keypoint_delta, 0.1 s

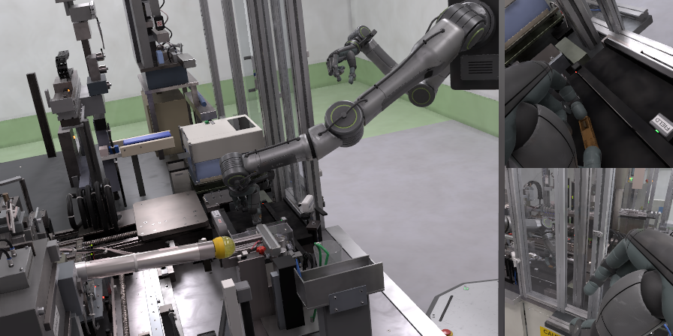R 280 479 2206, -4 75 -66, -86 -37 -36, 19, tips 18 30 148, 18 81 149, 8 52 88, -12 48 79, -25 47 71. L -83 765 1669, 10 99 0, -2 0 -100, 22, tips 20 -28 127, 20 -83 129, 7 -52 77, -11 -49 69, -25 -48 63. Camera 760, -5 33 94, 99 13 0

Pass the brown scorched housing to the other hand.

R500500500504502502496498499t500499500i500500500m500500501r500500500l500500500 L500501500501500516500500486t500498499i501504499m500499498r499499497l500500499
